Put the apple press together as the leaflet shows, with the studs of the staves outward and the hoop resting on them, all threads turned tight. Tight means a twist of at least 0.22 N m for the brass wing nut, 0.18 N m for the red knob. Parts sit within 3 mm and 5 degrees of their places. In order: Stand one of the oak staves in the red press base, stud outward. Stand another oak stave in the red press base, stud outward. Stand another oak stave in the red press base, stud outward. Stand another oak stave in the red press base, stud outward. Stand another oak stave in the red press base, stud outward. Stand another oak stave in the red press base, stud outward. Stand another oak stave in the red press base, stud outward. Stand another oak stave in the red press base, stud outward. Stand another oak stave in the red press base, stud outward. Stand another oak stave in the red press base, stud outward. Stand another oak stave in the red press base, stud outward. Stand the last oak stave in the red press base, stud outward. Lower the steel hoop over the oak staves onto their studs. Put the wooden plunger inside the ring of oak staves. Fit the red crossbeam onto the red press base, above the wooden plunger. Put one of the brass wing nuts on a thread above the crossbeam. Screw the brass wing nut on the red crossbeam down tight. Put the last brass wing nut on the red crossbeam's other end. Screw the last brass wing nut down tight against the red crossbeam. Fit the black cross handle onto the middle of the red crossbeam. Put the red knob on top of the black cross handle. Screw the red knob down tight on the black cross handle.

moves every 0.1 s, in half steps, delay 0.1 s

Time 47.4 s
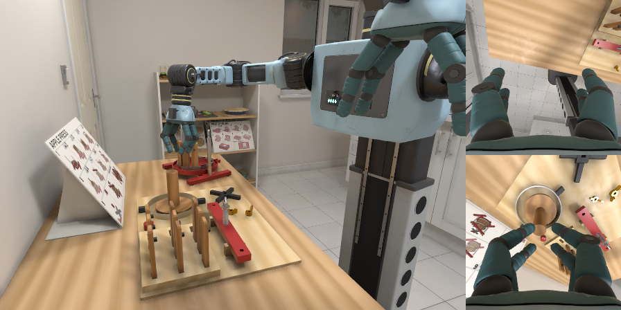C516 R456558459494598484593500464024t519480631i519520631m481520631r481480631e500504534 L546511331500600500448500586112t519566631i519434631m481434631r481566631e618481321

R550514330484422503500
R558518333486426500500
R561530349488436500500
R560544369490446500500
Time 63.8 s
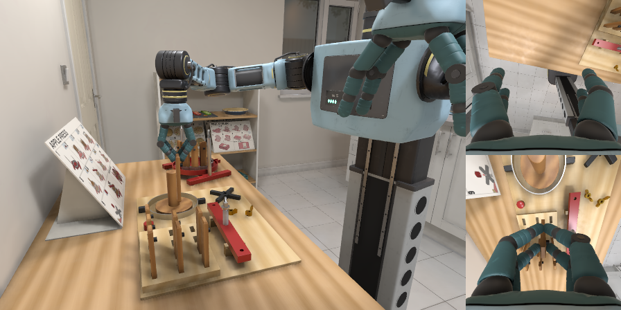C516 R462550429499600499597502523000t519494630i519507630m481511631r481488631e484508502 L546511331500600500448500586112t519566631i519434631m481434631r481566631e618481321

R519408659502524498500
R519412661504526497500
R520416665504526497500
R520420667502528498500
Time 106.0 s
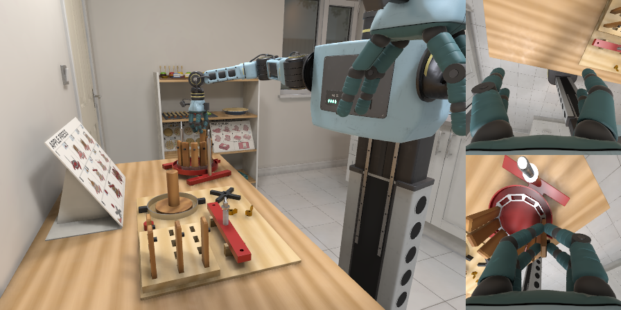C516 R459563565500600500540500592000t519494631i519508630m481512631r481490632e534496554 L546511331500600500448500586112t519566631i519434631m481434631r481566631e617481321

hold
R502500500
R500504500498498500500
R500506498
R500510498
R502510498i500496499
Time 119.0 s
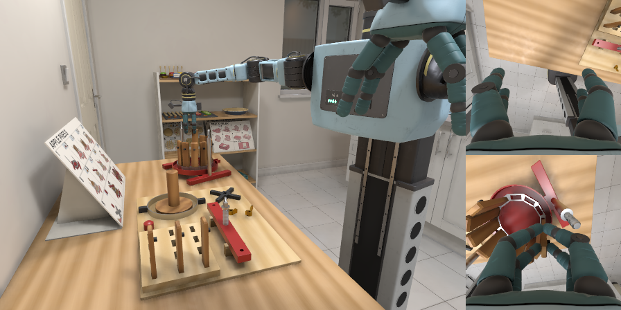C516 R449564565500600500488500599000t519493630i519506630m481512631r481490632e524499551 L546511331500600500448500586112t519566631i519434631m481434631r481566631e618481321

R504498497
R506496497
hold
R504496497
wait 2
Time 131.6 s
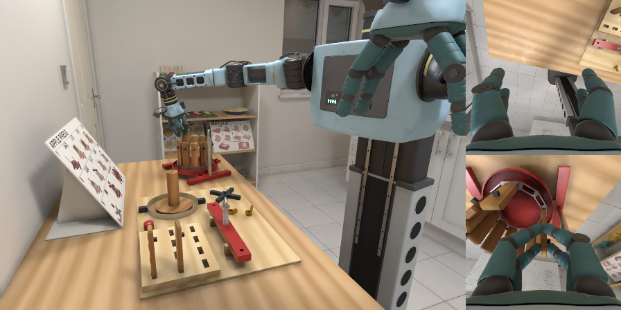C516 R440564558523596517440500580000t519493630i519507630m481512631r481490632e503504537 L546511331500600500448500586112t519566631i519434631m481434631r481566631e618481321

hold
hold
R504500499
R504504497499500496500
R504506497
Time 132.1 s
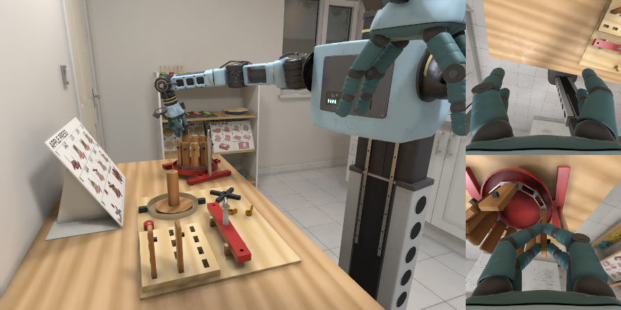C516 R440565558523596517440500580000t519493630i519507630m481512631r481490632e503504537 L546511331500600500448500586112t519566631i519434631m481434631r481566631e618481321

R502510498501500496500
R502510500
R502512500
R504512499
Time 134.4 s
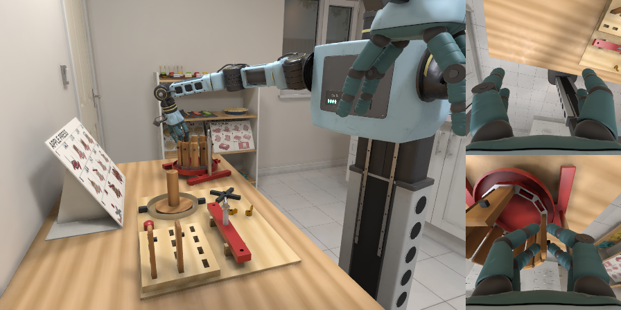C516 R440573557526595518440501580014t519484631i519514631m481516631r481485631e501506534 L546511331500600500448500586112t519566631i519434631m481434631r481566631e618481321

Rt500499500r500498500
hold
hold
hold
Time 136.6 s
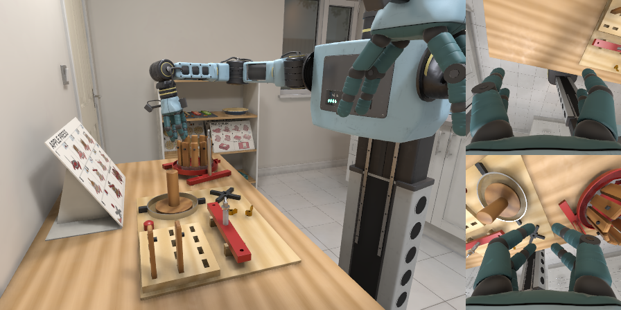C516 R451554488519598499508499600024t519480631i519520631m481520631r481480631e502501536 L546511331500600500448500586112t519566631i519434631m481434631r481566631e618481321

R534502320500566510500
R534504320502566510500e442504416
R534506320502564510500e442506402
R534508320504562510500
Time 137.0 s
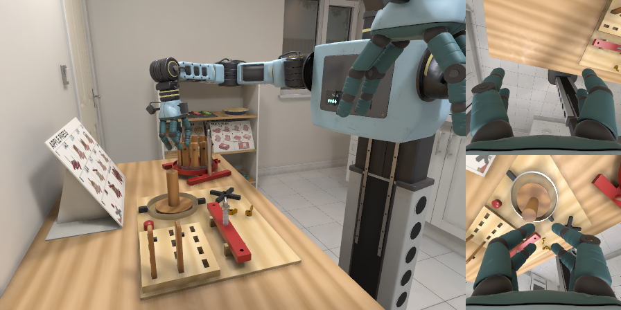C516 R455554461512599495542500591024t519480631i519520631m481520631r481480631e494503526 L546511331500600500448500586112t519566631i519434631m481434631r481566631e618481321

R534510320504562510500
R534510320505560507500
R532512321505558507500
R532514321505556507500
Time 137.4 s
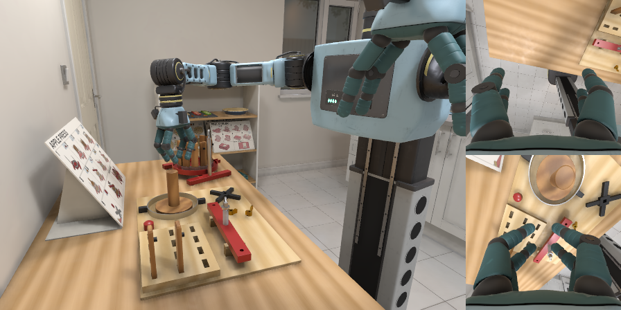C516 R460556433506600495569499572024t519480631i519520631m481520631r481480631e485504507 L546511331500600500448500586112t519566631i519434631m481434631r481566631e618481321

R532518321505552507500
R535522322505548505500
R532530333503544506500
R529542352503536504500
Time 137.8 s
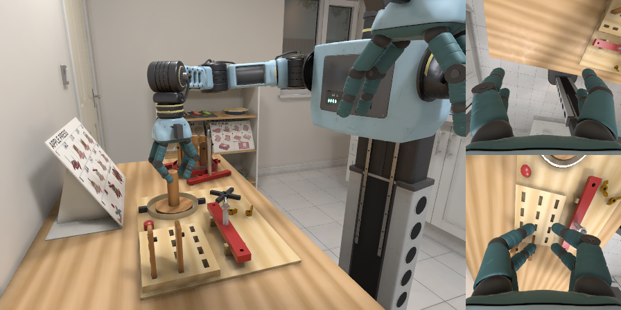C516 R464558405502600499587499550024t519480631i519520631m481520631r481480631e483505480 L546511331500600500448500586112t519566631i519434631m481434631r481566631e618481321

R525546387501528504500
R517534430
R509518468
hold
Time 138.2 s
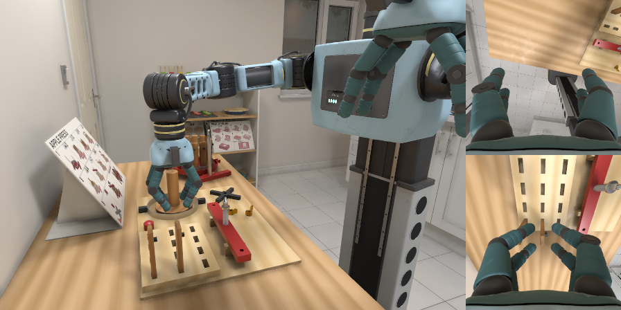C516 R468565385501600501594499534024t519480631i519520631m481520631r481480631e489507458 L546511330500600500448500586112t519566631i519434631m481434631r481566631e618481321

R502502500498502502500
hold
hold
hold
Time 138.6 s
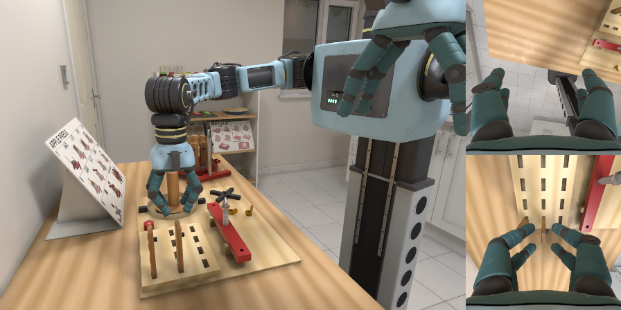C516 R468566383500600500594500533024t519480631i519520631m481520631r481480631e490508457 L546511331500600500448500586112t519566631i519434631m481434631r481566631e618481321

hold
hold
R499500506
R499500508
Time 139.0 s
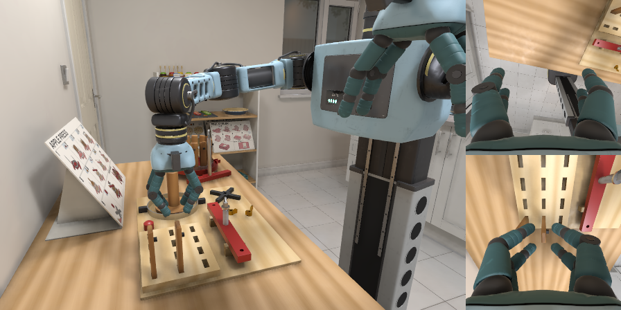C516 R468566383500600500595500533024t519480631i519520631m481520631r481480631e490508457 L546511331500600500448500586112t519566631i519434631m481434631r481566631e618481321

hold
hold
hold
R503524504
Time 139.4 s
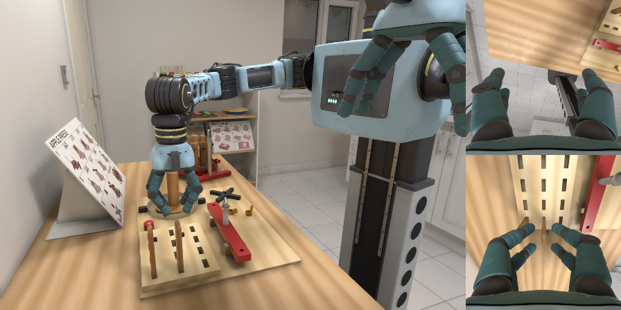C516 R468566384500600500595500533024t519480631i519520631m481520631r481480631e489508458 L546511331500600500448500586112t519566631i519434631m481434631r481566631e618481321

R503546504
R501558504
R501552504t500505500i500495500m500495500r500506500
R501534504
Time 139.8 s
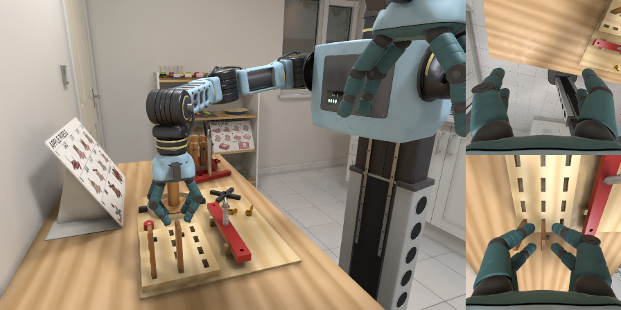C516 R468572384500600500595500533024t519480631i519520631m481520631r481480631e490510457 L546511331500600500448500586112t519566631i519434631m481434631r481566631e618481321

Rt500505500i500495500m500495500r500506500
Rt500505500i500495500m500495500r500506500
Rt500505500i500495500m500495500r500506500
Rt500505500i500495500m500495500r500506500
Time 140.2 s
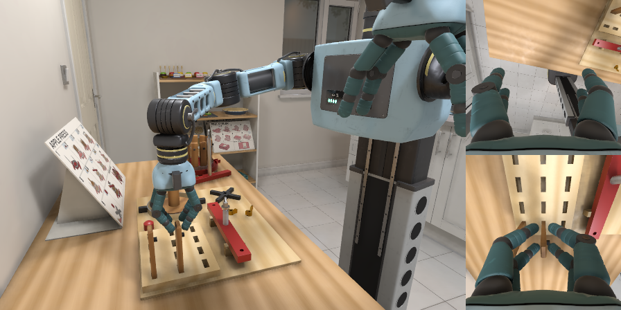C516 R468576384500600500595500533011t519487631i519514631m481514631r481487631e490512457 L546511331500600500448500586112t519566631i519434631m481434631r481566631e618481321

Rt500505500i500495500m500495500r500506500
Rt500505500i500495500m500499500r500501500
Rt500505500i500495500m500500499r500500499
Rt500501500i500499500m500496499r500504499
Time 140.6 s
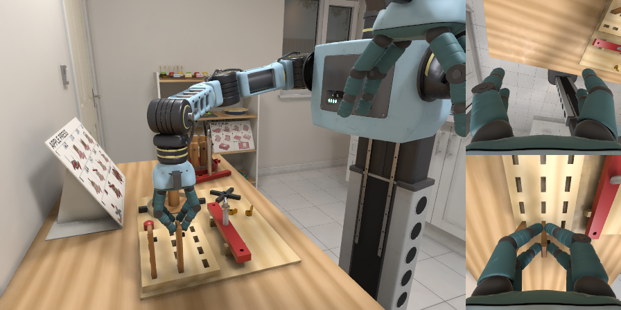C516 R468575384500600500595500533000t519493631i519509631m481513632r481489632e490512457 L546511331500600500448500586112t519566631i519434631m481434631r481566631e618481321

Rt500504497i500493496m500489495r500512495
R500494502t500510494i500483491m500479491r500521490
R501484504t500516490i500475484m500471484r500529483
R501458504500498500500t500510495i500483491m500478490r500522489
R500430514500494500500t500503499i500494497m500489496r500512495
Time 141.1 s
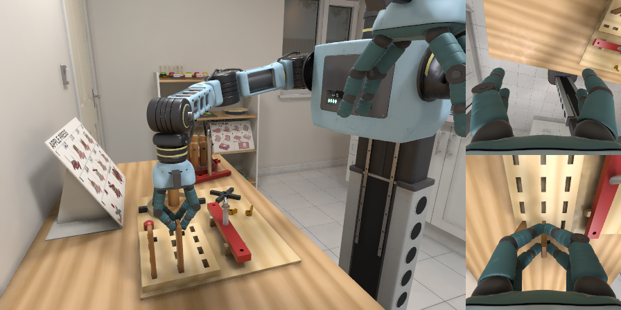C516 R468574384500600500595500533000t519495629i519506630m481511631r481491632e490512457 L546511331500600500448500586112t519566631i519434631m481434631r481566631e618481321

R493408548500482500500t500499500i500499499m500494498r500507497
R486402589500468500500t500499500i500500499
R478408629500454498500i500499499
R474418652500446498500
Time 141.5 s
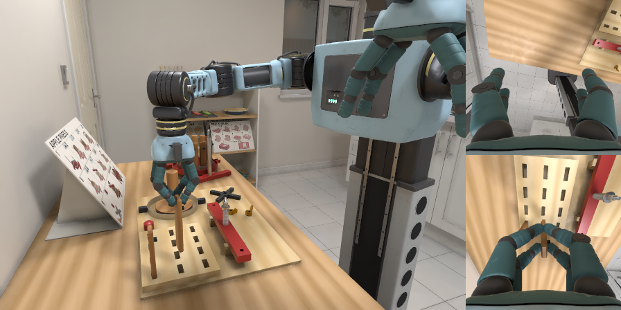C516 R466561391499600500591501542000t519493630i519507630m481512632r481490632e487507464 L546511330500600500448500586112t519566631i519434631m481434631r481566631e618481321

R472430666502440498500t500504498i500494497m500488495r500512495
R472436670502434500500t500510494i500484491m500478489r500522488
R473444672504430499500t500512494i500482490m500476488r500524487
R473450672504426499500t500504498i500492496m500486494r500515493
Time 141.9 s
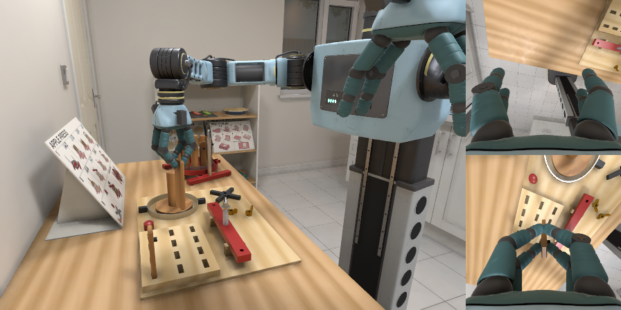C516 R462550416499600499572502569000t519495629i519506629m481511631r481491632e482502488 L546511331500600500448500586112t519566631i519434631m481434631r481566631e618481321

R471454675504424497500t500498501i500500501m500494498r500507498
R471456675504422497500i500501500
R471458677502420498500
R471462677502418500500i500499499r500508497
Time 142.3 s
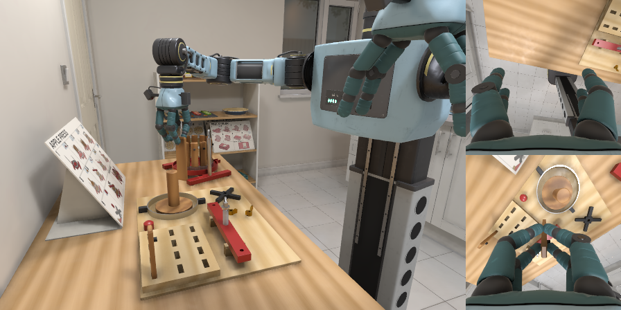C516 R457543443499600499539501592000t519493630i519507630m481512632r481490632e486500510 L546511331500600500448500586112t519566631i519434631m481434631r481566631e618481321

R471464677502418500500t500507497i500489495m500483493r500517492
R471466677502416500500t500513492i500480488m500473485r500527484
R471468677502416500500t500515491i500477485m500470482r500530481
R471470677502418500500t500509496i500486492m500478489r500522488
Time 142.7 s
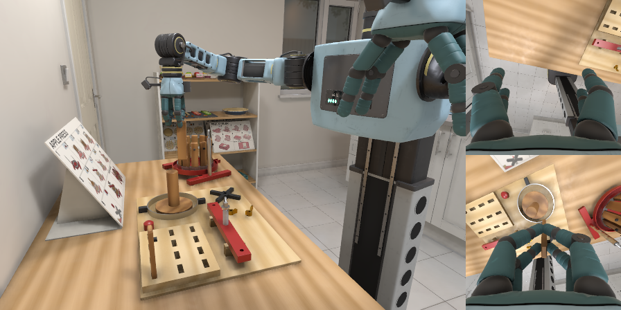C516 R452537470500600499495501600000t519495629i519505629m481511632r481491632e496499529 L546511331500600500448500586112t519566631i519434631m481434631r481566631e618481321

R472474679502420500500t500502500i500496498m500488495r500513494
R472476679502420500500t500497501i500502501m500494498r500507497
R472478679502422500500i500502501
R472482679502424502500
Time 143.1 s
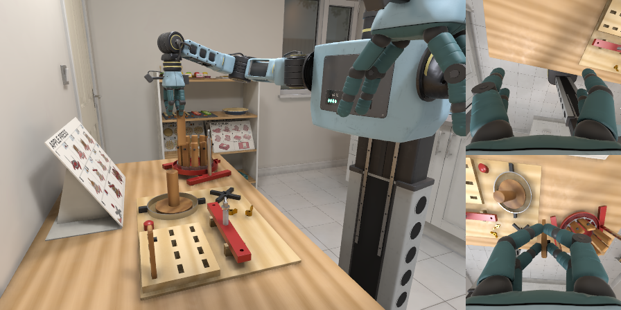C516 R447533497500600499453501588000t519493630i519507629m481512632r481491632e506498540 L546511331500600500448500586112t519566631i519434631m481434631r481566631e618481321

R472486681502428502500t500503499i500496498m500488495r500512495
R472492681502432502500t500510495i500485492m500478489r500522488
R472500681504438501500t500516491i500477485m500470482r500530481
R473516674504442501500t500512493i500482489m500473485r500527484
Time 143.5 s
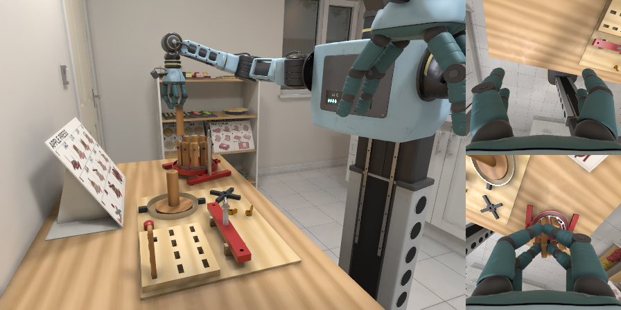C516 R442531525500600498423501564000t519494629i519505628m481512632r481491632e512498545 L546511331500600500448500586112t519566631i519434631m481434631r481566631e618481321

R479550647504452501500t500505498i500492496m500483492r500517492
R486590614502462502500t500498501i500502501m500493497r500508497
R493626572502476502500t500497501i500503501r500507497
R498646539i500503501m500493498r500507497
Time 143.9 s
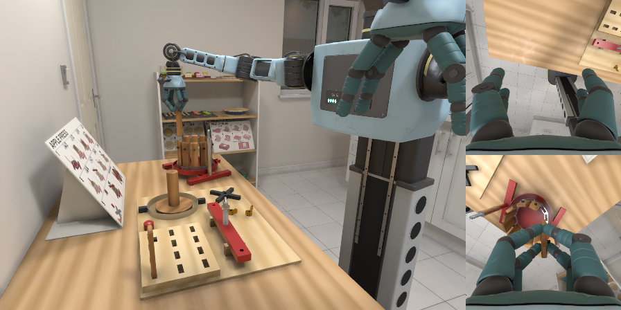C516 R438540547501600499410501543000t519493629i519506629m481512632r481491632e513498545 L546511331500600500448500586112t519566631i519434631m481434631r481566631e618481321

R501636516t500502499i500497498m500488495r500512495
R503614508t500510495i500486492m500478489r500522488
R505572503502500502500t500516492i500477486m500469483r500530482
R504538501t500512494i500482490m500473486r500526485
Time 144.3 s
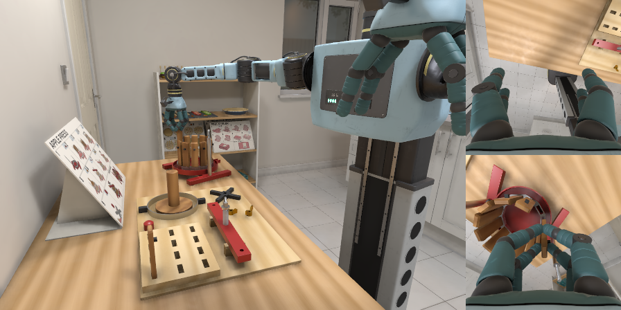C516 R437560550500600499408501539000t519494628i519505628m481512631r481491631e514499545 L546511331500600500448500586112t519566631i519434631m481434631r481566631e618481321

Rt500505498i500492496m500483492r500517491
Rt500498501i500502501m500493497r500508497
Rt500497502i500503502m500494498r500507498
Rt500497501i500503501r500507497
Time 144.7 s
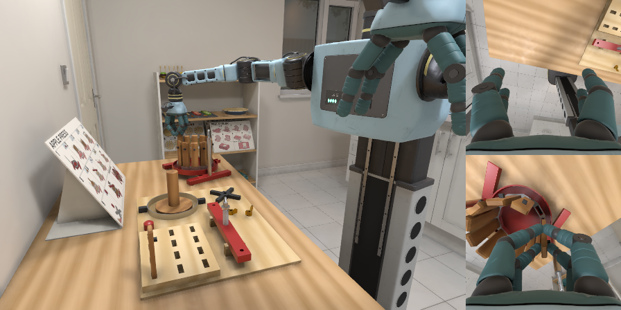C516 R437564550500600500408500539000t519493629i519506628m481512632r481491632e514500545 L546511331500600500448500586112t519566631i519434631m481434631r481566631e618481321

Rt500501500i500497499m500488496r500512495
Rt500510495i500486492m500478489r500522488
R504498497t500516491i500477486m500469482r500530481
Rt500513493i500482489m500472485r500527484
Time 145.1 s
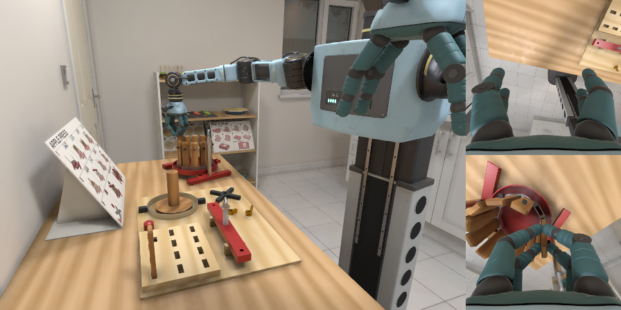C516 R437564550500600500408500539000t519494629i519505628m481512632r481491632e514500545 L546511331500600500448500586112t519566631i519434631m481434631r481566631e618481321

R504496497t500505498i500491496m500482492r500518491
R504496497t500498501i500501501m500492497r500509497
Rt500497502i500503502m500494498r500507498
Ri500503501r500507497
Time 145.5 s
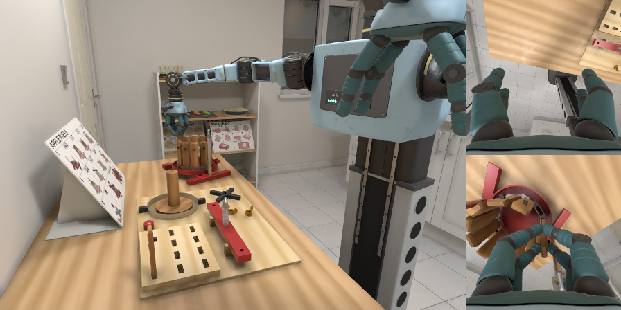C516 R438563550500600500408500539000t519493629i519506628m481512632r481491632e514499546 L546511331500600500448500586112t519566631i519434631m481434631r481566631e618481321

Rt500501499i500499499m500489496r500511495
Rt500510495i500487493m500479490r500521489
R504500499t500516491i500477486m500470482r500530481
R506502497500500498500t500513493i500481489m500472484r500527483
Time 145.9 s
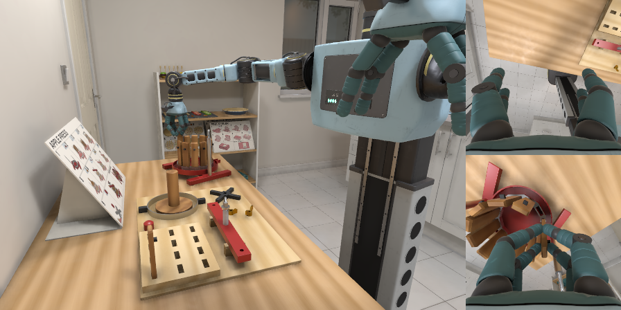C516 R438563550500600500408500539000t519494628i519505628m481512632r481491632e514499546 L546511331500600500448500586112t519566631i519434631m481434631r481566631e618481321

R506506497499500496500t500505498i500491496m500482491r500518491
R506510497t500499501i500501501m500492497r500509497
R504512499t500497502i500504502m500494498r500507498
R504512499i500503501r500507497
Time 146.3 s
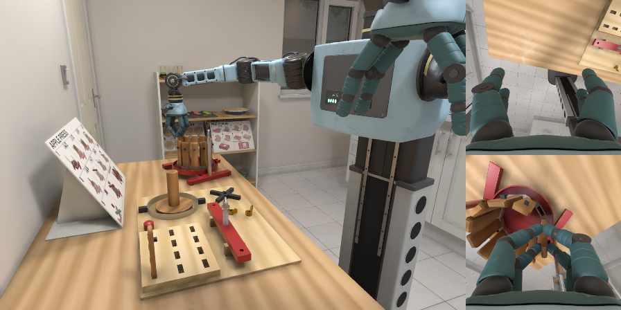C516 R438564550502600500408501539000t519493629i519505628m481512632r481491632e513500545 L546511331500600500448500586112t519566631i519434631m481434631r481566631e618481321

R502512500t500499500m500493497
R502512498t500506497i500491496m500484493r500516492
R502512498t500513493i500481489m500474486r500526485
R502512500t500516491i500477486m500470482r500530481
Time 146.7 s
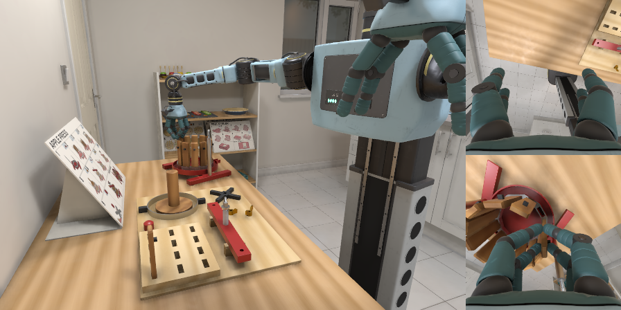C516 R438567550502600500408502539000t519493629i519506628m481512632r481491632e513500545 L546511331500600500448500586112t519566631i519434631m481434631r481566631e618481321

R502510500t500509495i500486492m500477488r500523487
R504510499t500502499i500496498m500486494r500513494
R504512499t500497502i500503502m500493498r500506498
R504512499i500503501
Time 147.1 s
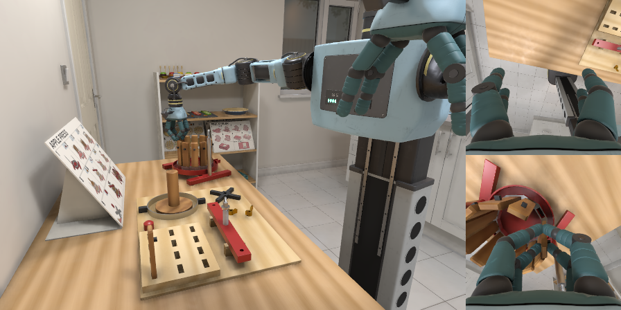C516 R438569550502600500408502539000t519493628i519505628m481512631r481491632e512500545 L546511331500600500448500586112t519566631i519434631m481434631r481566631e618481321

R502510500r500507497
R502506500t500502499i500497499m500489496r500511495
Rt500510495i500486493m500479490r500521489
Rt500517491i500477486m500470482r500530482
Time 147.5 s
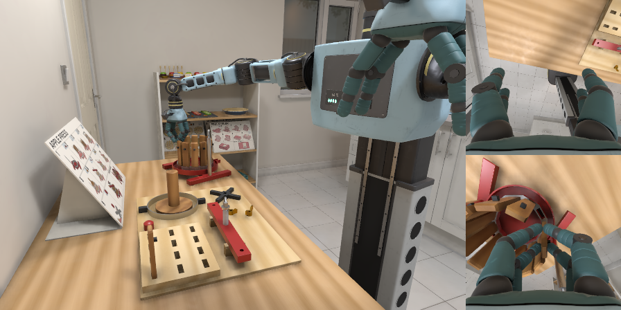C516 R438571550502600500408502539000t519492630i519507629m481512632r481491632e512501544 L546511331500600500448500586112t519566631i519434631m481434631r481566631e618481321

Rt500513493i500481489m500472485r500527484
Rt500506497i500491495m500482491r500518491
Rt500499501i500501501m500492497r500509497
Rt500497501i500503501m500494497r500506497
Rt500492502i500509502m500499499r500500499
Rt500486501i500514502m500505499r500492499
Rt500486501i500515502m500507500r500490500
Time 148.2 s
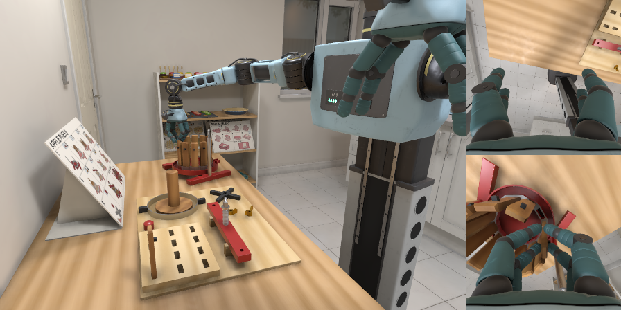C516 R438571550502600500408502539005t519489630i519510629m481513631r481490631e512501544 L546511331500600500448500586112t519566631i519434631m481434631r481566631e618481321

Rt500491501i500510501m500508500r500490500
Rt500497500m500505500r500494500
R504496499i500501500m500502500
Rt500501500
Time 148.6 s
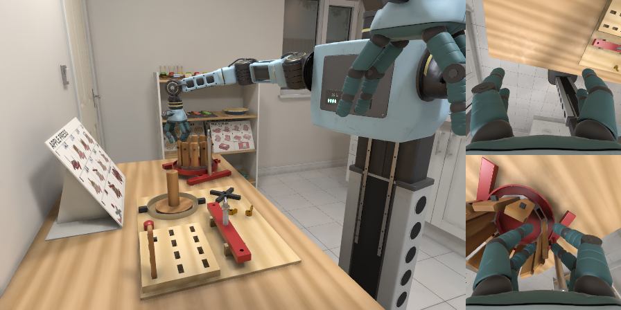C516 R438571550502600500408502539028t519478631i519522631m481520631r481480631e512501544 L546511331500600500448500586112t519566631i519434631m481434631r481566631e618481321

Ri500499500
R502496500t500501500
R502482498
R503452495t500501500i500499500
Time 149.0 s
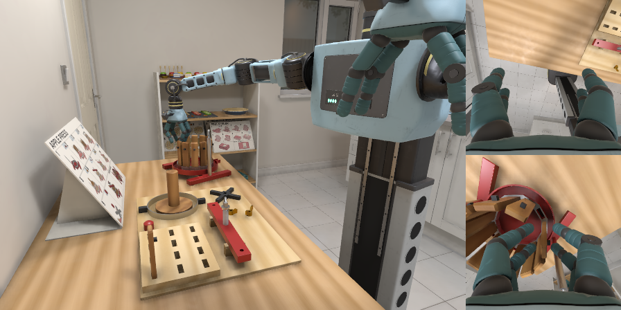C516 R438571550502600500408502539027t519479631i519521631m481520631r481480631e512501545 L546511331500600500448500586112t519566631i519434631m481434631r481566631e618481321

R505426471498496500500t500501500i500499500
R511416427494492503500
R515424380492488503500
R521440349490486504500
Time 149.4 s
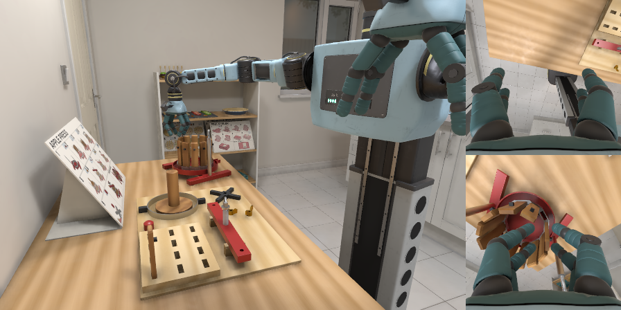C516 R439561544501600498407501537025t519480631i519520631m481520631r481480631e514499546 L546511331500600500448500586112t519566631i519434631m481434631r481566631e618481321

R524456330488482504500
R525468324485482504500
R524478320482480503500
R524484318482478503500
